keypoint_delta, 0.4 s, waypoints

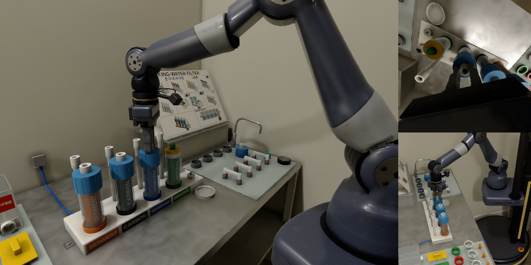R -138 224 568, 0 100 0, -1 0 -100, 23. Base. Camera 418, 0 31 95, 100 -1 0

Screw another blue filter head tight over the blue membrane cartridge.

R500500500500500513499500485 B500500500
